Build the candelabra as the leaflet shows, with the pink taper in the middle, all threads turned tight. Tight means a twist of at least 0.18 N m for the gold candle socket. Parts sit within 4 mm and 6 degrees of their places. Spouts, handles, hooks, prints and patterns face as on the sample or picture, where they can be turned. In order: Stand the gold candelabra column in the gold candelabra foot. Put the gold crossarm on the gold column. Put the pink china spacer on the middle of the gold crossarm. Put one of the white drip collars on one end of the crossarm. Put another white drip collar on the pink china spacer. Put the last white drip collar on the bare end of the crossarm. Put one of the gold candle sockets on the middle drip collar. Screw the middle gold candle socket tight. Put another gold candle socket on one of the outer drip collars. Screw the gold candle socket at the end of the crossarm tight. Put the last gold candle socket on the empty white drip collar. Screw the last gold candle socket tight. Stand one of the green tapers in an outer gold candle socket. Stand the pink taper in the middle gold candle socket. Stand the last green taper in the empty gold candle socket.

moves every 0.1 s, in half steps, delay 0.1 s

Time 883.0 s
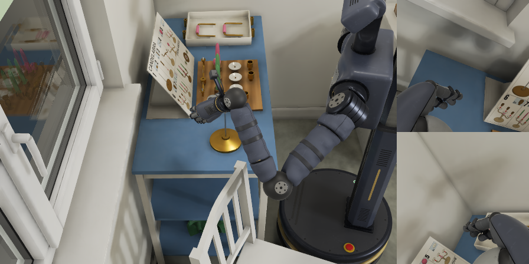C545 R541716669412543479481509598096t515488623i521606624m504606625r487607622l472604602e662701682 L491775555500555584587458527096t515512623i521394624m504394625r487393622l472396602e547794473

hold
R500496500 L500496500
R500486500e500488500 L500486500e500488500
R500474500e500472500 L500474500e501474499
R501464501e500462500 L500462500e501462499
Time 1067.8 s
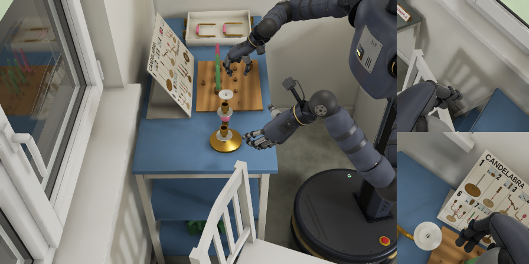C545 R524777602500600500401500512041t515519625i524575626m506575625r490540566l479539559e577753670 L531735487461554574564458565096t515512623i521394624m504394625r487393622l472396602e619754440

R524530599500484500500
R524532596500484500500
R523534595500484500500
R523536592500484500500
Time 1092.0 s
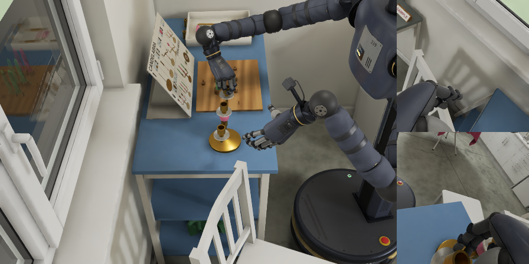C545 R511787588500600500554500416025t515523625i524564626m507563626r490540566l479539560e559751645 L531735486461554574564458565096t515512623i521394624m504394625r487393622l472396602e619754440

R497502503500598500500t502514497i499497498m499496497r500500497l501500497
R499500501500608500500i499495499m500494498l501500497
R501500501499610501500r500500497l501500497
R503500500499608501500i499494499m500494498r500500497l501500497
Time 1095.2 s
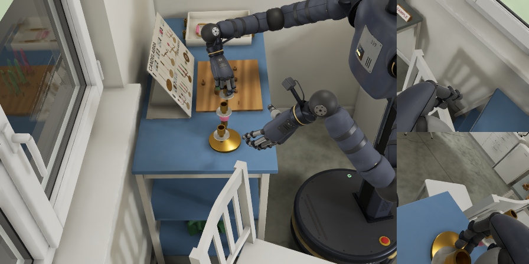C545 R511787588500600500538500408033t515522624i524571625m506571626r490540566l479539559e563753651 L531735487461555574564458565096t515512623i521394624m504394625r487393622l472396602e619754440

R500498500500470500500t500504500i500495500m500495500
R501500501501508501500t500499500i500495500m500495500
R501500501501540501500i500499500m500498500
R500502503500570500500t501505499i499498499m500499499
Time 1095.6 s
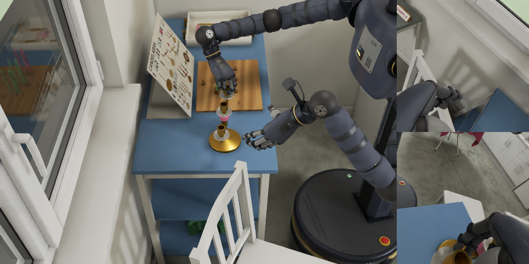C545 R511787588500600500557500418025t515524624i524565626m506564626r490540566l479539559e559750645 L531735487461554574564458565096t515512623i521394624m504394625r487393622l472396602e619754440

R499502501500594500500t501511498i499497499m500497498r500501498l500500498
R499500501500606500500t502514497i499495498m500495498r500500497l501500497
R500498503499608501500t502512497
R500498500499608501500i499494499m500494498r500500497l501501497
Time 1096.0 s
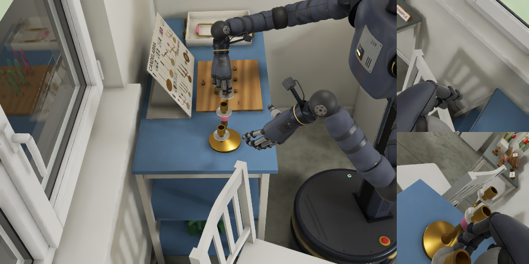C545 R511787588500600501490501400023t515527624i524565625m506564625r490540563l479539557e568755658 L531735487461555574564458565096t515512623i521394624m504394625r487393622l472396602e619754440

R501498499500606500500r500500497e540530522
R501498499499606499500r500500497l500500498
R501500499499608499500i499494498r500500497l500500498e514538478
R501498499500610500500
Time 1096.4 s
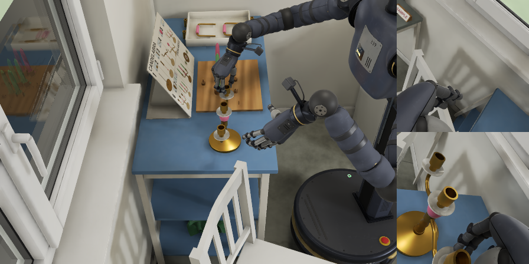C545 R511787588501600500422501437023t514526624i524565626m506564625r491540560l479540554e577761664 L531735487461555574564458565096t515512623i521394624m504394625r487393622l472396602e619754440

R501498499501610501500t502511498r500501497l500501498e484532440
R501498499501604501500t501506499i500497499m500497499r500500499l500500499
R501498499501592499500t500501500i500499500m500499500r500500501l500500501e471520427
R503498497501570499500t500499500i500501500m500501500
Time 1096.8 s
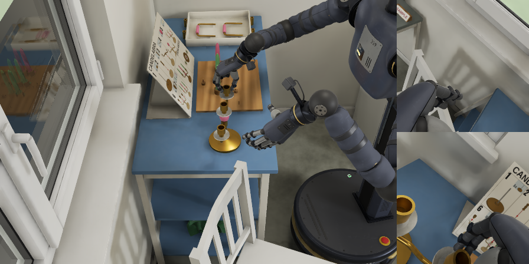C545 R511787589500600499401500511024t514526624i524565625m506565625r491540558l479540552e575768653 L531735487461555574564458565096t515512623i521394624m504394625r487393622l472396602e619754440

R503498497503536500500t501497500i500503500m500503500
R501500499501498499500t501497499i500504500m500503499
R500500500501462499500t501496500i500506500m500505499r500500502l500500501
R500500503501432499500t501498500m500505500r500500503l500499503
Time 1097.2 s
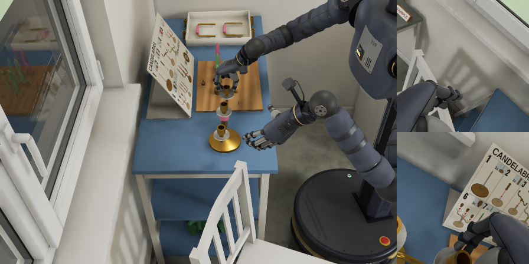C545 R511787588500600499404500527030t514523624i524568625m507568625r491540559l479540554e573770646 L531735486461554574564458565096t515512623i521394624m504394625r487393622l472396602e619754440

R501502501501410499500m500503500r500500504l500499504
R501502501500396500500r500500504l500499504
R500500500499390499500l500500502
R499498501499392499500r499500502l501500502
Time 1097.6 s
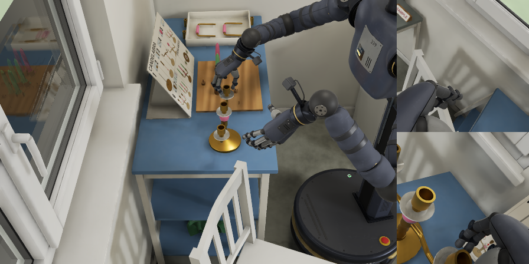C545 R511787588501600501409501459036t515521624i524572625m507572625r491540564l478539558e576765659 L531735487461555574564458565096t515512623i521394624m504394625r487393622l472396602e619754440

R499498501497394500500
R500500500497394500500
R499500499499394499500r500500501
R499500499499394499500
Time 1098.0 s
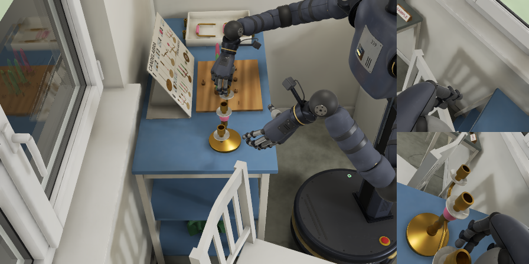C545 R511787588500600501465501406036t515521624i524572625m507572625r490540566l479539560e574758664 L531735487461555574564458565096t515512623i521394624m504394625r487393622l472396602e619754440

R499498499500394500500
R501498499499396501500t500504500i500495500m500495500
R501498499499406501500
R500500500500426500500t500504500i500495500m500495500
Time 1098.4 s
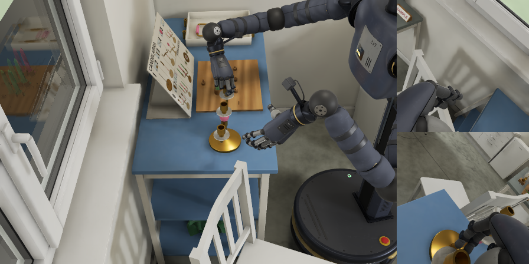C545 R511787588500600500533500406034t515522624i524571625m507571625r490540566l479539560e564753652 L531735487461555574564458565096t515512623i521394624m504394625r487393622l472396602e619754440

R500500500501460499500t500503500i500494500m500495500
R500500500500494500500t500498500i500495500m500495500
R501500501500530500500i500499500m500495500
R500500503501562501500t499500500i499498499m499500500
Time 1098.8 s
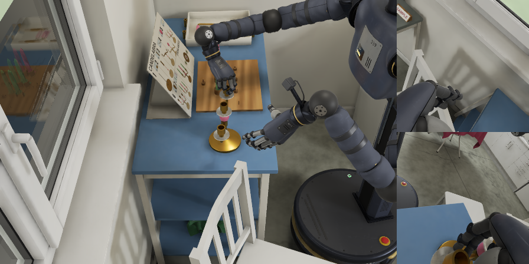C545 R511787588500600500559500420026t515523624i524565626m507564625r490540566l479539560e559750645 L531735486461555574564458565096t515512623i521394624m504394625r487393622l472396602e619754440

R500500503501588501500t500506499i499496499m500498499r500500499l500500499
R499500504500602500500t501510499i499494499m500496498r500500497l500500498
R499500501499610501500t501512498i499493499m500494498l501500497
R499500501499610501500i499493498r500500497
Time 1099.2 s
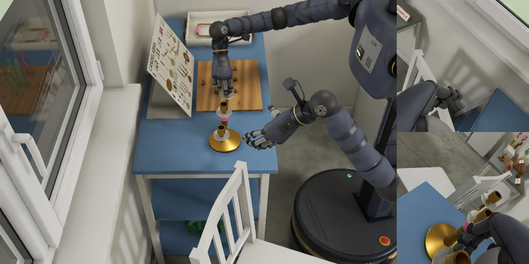C545 R511787588501600501497501400024t515526624i524564626m507564626r490540564l479539558e567755657 L531735487461554574564458565096t515512623i521394624m504394625r487393622l472396602e619754440

R500500500499608501500r500500497l501501497e544526531
R500500500499606501500t502510498r500500497e533534505
R501500501500606500500r500500497l500500498
R501500501500608500500r500500497l500500498
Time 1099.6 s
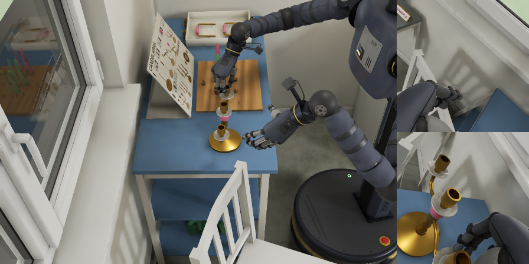C545 R511787588501600500433501426023t514526624i524563625m506564626r490540561l479540555e577761664 L531735487461554574564458565096t515512623i521394624m504394625r487393622l472396602e619754440

R500500500500610500500
R501500499501608501500t502507499i499495499m500495498e476528433
R501500499501598501500t501502500i500499500m500499500r500500501l500500501
R501498499501578501500t500499500i500501500m500501500
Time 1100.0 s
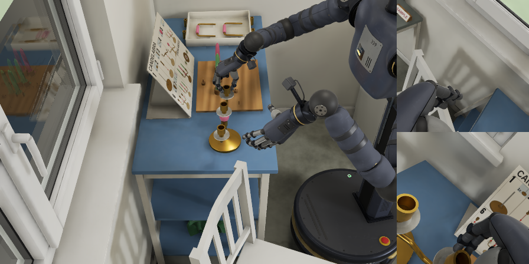C545 R511787588500600499400500506023t514526624i524564626m506564626r490540559l479540553e575767654 L531735487461555574564458565096t515512623i521394624m504394625r487393622l472396602e619754440

R504498498501544499500t500498500i500503500m500502500
R503500500501516499500t500497500i500504500m500503500
R501500501t500496500i500505500m500504500
Rt501498500i500506500m500506499r500500502l500500502
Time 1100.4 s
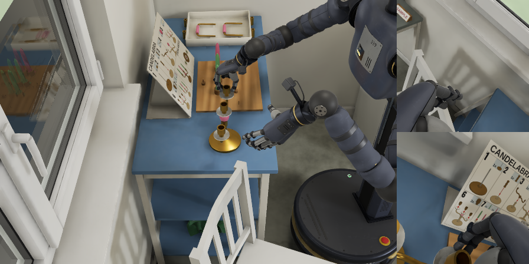C545 R511787588500600499406501534030t513523624i524567626m507568626r490540560l478540554e572770645 L531735487461555574564458565096t515512623i521394624m504394625r487393622l472396602e619754440

Rm500504499l501499503
Rr500500502
R499500499500494500500t501500500r500500502l501499502
R500500500500470500500i499500500r500500502l500500502
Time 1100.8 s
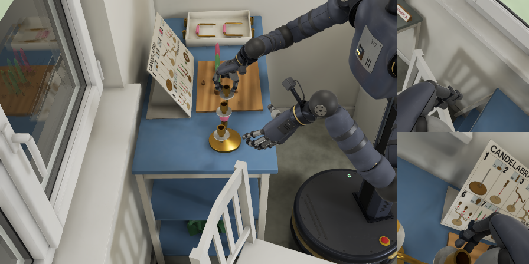C545 R511787588500600500406501533036t514521624i524572626m507572625r490540562l479539557e572770645 L531735487461555574564458565096t515512623i521394624m504394625r487393622l472396602e619754440

R501500501500442500500r500500502
R500500503500416500500r500500502
R500500503500398500500l500500501
R501500501500392500500r500500502
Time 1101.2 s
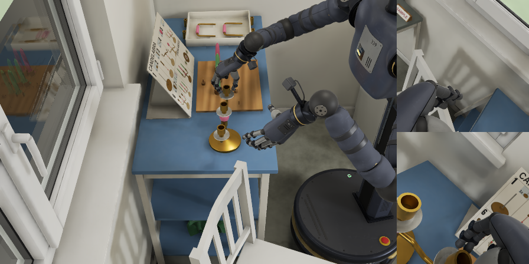C545 R511787588501600501401501485036t515521624i523572626m507572625r490540565l479539559e575767654 L531735487461554574564458565096t515512623i521394624m504394625r487393622l472396602e619754440

R500500500499392501500
R497498500497392500500
R499498501499394499500
R499498501497396500500
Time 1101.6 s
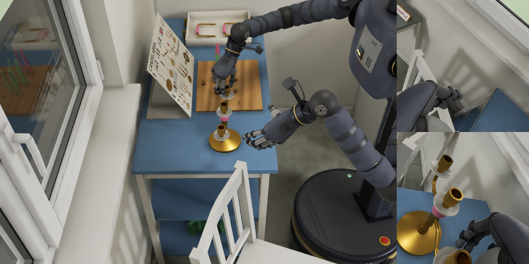C545 R511787588501600501443501418036t515521624i523572626m507572625r490540566l479539559e576759664 L531735487461554574564458565096t515512623i521394624m504394625r487393622l472396602e619754440

R499500499497396500500
R499498499500394500500
R500498497500392500500t500503500i500495500m500497500
R501500499500402500500t500505500i500494500m500495500
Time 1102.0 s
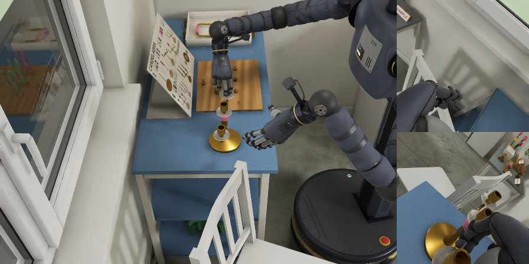C545 R511787588500600501518501402036t515521624i523572626m507572625r490540566l479539559e567755657 L531735487461555574564458565096t515512623i521394624m504394625r487393622l472396602e619754440

R501500499500418500500t500505500i500493499
R500498500500450500500t500505500i500493499m500495500
R500498500500484500500t500499500i500494500m500495500
R501500501500520500500i501500500m500495500
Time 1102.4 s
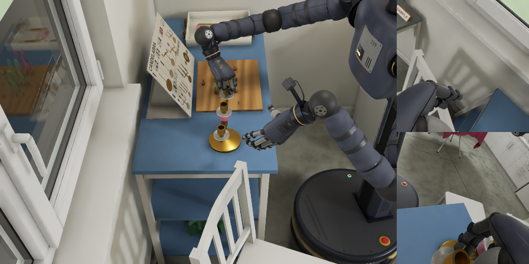C545 R511787588500600500563500422026t516525625i524565626m507566625r490540566l479539559e559750645 L531735487461555574564458565096t515512623i521394624m504394625r487393622l472396602e619754440

R501500501500552500500i500501500m500495500
R500502503501580501500t500502500i500498500m499500500
R499500504501600501500t500507499i499495499m500498499r500501499
R500500503500608500500t501511498i499492498m500496498r500500497l501501498
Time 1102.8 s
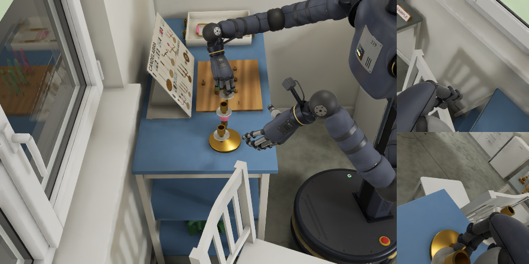C545 R511787588500600501523501403026t515524625i524565626m506564626r490540566l479539559e564753652 L531735487461554574564458565096t515512623i521394624m504394625r487393622l472396602e619754440

R499500501499610501500t501513497i499492498m500493497
R500498500499608501500t502511497r500500497l501500497e546524538
R500498500499606501500r500500497l500500497e536532513
R500498500499606501500r500500497
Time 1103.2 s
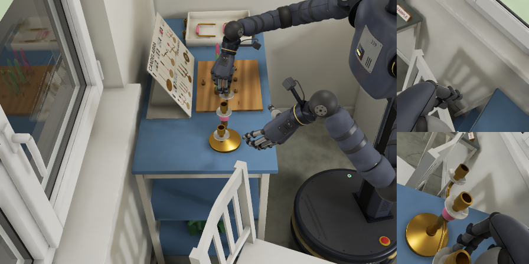C545 R511787588501600501446501416023t514526624i524563626m507564625r491540563l479539557e575758664 L531735487461555574564458565096t515512623i521394624m504394625r487393622l472396602e619754440

R501498501500608500500t503511498r500500497l500500498
R503498500500610500500r500500497l500501498
R501498499501610501500t503509498i498494498l500500498e479530436
R501498499501600501500t501504499i499497499m500497499r499500500l501500500
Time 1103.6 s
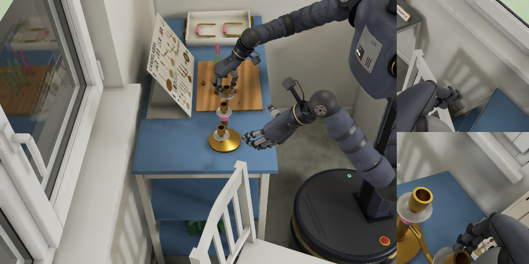C545 R511787588501600499402501481023t515526624i524564626m506564625r491540559l479540554e577765659 L531735487461555574564458565096t515512623i521394624m504394625r487393622l472396602e619754440

R501498499501586501500t500499500i500501500m500501500r500500502l500500501
R503498497503554500500t500498500i501502500m500502500
Rt500497500i500503500m500503500l500500501
R501498501501482499500t500496500i500504500m500504500
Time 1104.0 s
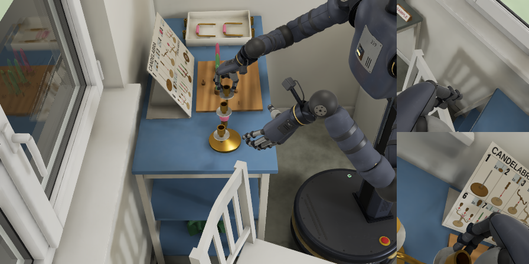C545 R511787588500600500405500532027t514524624i525565626m507567626r491540561l479540554e573770646 L531735487461555574564458565096t515512623i521394624m504394625r487393622l472396602e619754440

R501500501500452500500t500497500i500507500m500506500r500500502l500500502
R500500503500424500500t501499500i500506500r500500503l500499502e517476568
R500500500500402500500i499503499m500502499r499501503l501499503
R500498500500392500500r499500503
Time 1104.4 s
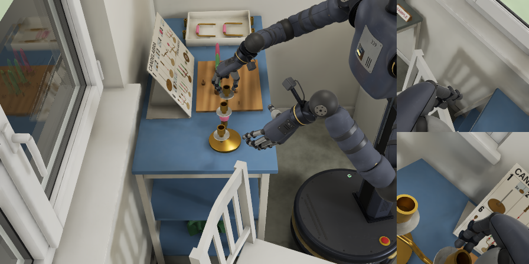C545 R511787588500600500400501491036t515521624i524572626m507573626r491540563l479539556e575767653 L531735487461555574564458565096t515512623i521394624m504394625r487393622l472396602e619754440

R500500500499390499500l500500502
R499500501499392499500r500500502
R499498501497394500500l500500501
R499498501497396500500
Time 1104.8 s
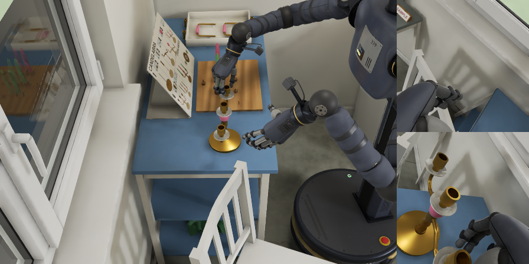C545 R511787588501600501438502422036t515521624i523572625m507572625r490540566l478539559e576759665 L531735487461555574564458565096t515512623i521394624m504394625r487393622l472396602e619754440

R499498499499396501500
R500500497500394500500
R500500497500392500500t500501500
R499498499499398499500t500505500i500496500m500496500
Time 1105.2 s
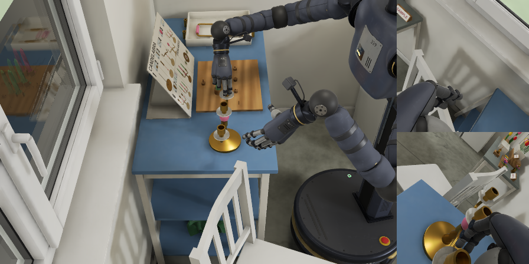C545 R511787588500600501512501401036t515521624i523572625m507572625r490540566l479539559e568755659 L531735487461555574564458565096t515512623i521394624m504394625r487393622l472396602e619754440

R500500500500410500500
R500500500500440500500t500504500i500496500m500496500
R503498500500474500500t500504500i500496500m500496500
R501500501500510500500t500499500i500496500m500496500
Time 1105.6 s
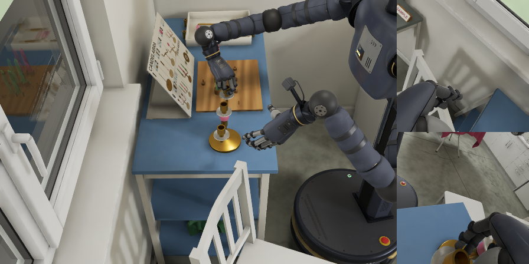C545 R511787588500600500561500421028t515525624i523568625m507568625r490540566l479539559e559750645 L531735487461555574564458565096t515512623i521394624m504394625r487393622l472396602e619754440

R500500500501542501500i500496501m500496501
R500500500501572501500i500501500m500496500
R500500503500596500500t500503500i500499500m500500499
R500500503500608500500t501508499i500498499m500499499r500500499
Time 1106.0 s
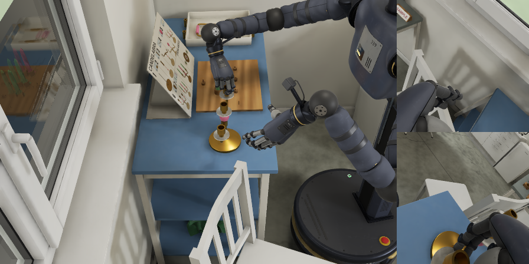C545 R511787588500600501529501404026t515523625i524566626m507564626r490540566l479539559e563753651 L531735487461554574564458565096t515512623i521394624m504394625r487393622l472396602e619754440

R500500503499610501500t501512498i499495499m500496499r500500497l501501498
R500500500499608501500t502512497i499494498m499494498e549520544
R501498499499606501500r500500497l501500497e541532517
R501498499499606501500t502511497i499493498m500493497r500500497l500500498
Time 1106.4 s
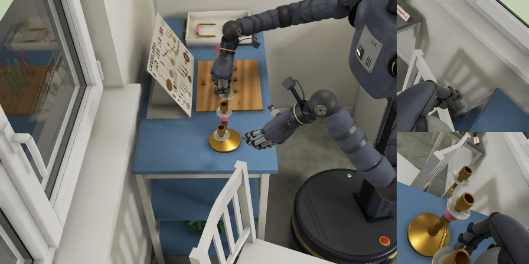C545 R511787588501600501450501413023t514527624i524565625m506564625r490540564l479540557e574757664 L531735487461555574564458565096t515512623i521394624m504394625r487393622l472396602e619754440

R501498499500608500500r500500497l500500498
R501498499500608500500t503512498m500494498r500500497l500500498
R501498499501610501500
R503498497501604501500t502506499i500497499m500497499r500500499e473528428
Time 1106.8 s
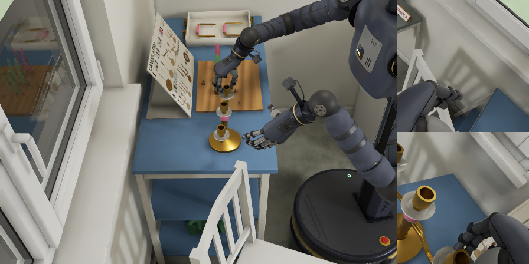C545 R511787589501600500403501475023t514527624i524565625m506564625r490540560l479539555e577764660 L531735487461555574564458565096t515512623i521394624m504394625r487393622l472396602e619754440

R501498496501592501500t500500499i500501500m501500500r500500501l500500501
R500498497501564501500t500498500i500501500m500501500
R501498499501530499500t501498500i500503500m500502500
R501498499501508499500t501497500i500504500m500503499
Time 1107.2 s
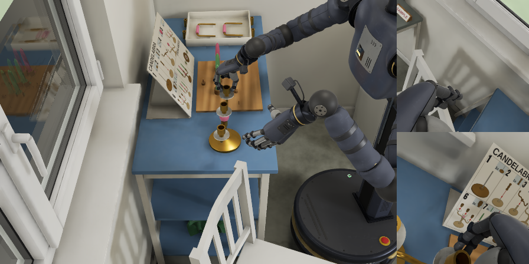C545 R511787588500600499405500530026t513525624i524566625m507566626r490540561l479539555e573770646 L531735487461555574564458565096t515512623i521394624m504394625r487393622l472396602e619754440

Rt500497500i500504500m500503499
Ri500503500
Rt500499500m500503500r500500502l500500502
R500500500500486500500t501500500i500501500r500500503
